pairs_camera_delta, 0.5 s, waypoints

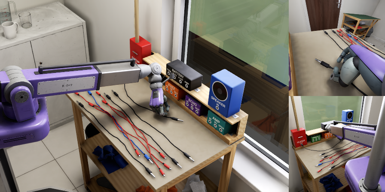R 114 90 1840, 45 79 42, -30 58 -76, 3, tips 17 32 104, 18 64 105, 6 36 86, -8 31 78, -18 32 70. Base. Camera 2053, 0 -80 -61

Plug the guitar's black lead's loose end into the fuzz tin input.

position x=+19 y=+21 z=+7 rotation rx=-0.1 ry=+0.3 rz=+0.3 thumb thumb_x=+0 thumb_y=+0 thumb_z=+0 index index_x=+0 index_y=+0 index_z=+0 middle middle_x=+0 middle_y=+0 middle_z=+0 ring ring_x=+0 ring_y=+0 ring_z=-1 little little_x=+0 little_y=+0 little_z=+0 | base forward=+0 left=+0 turn_left=+0.0
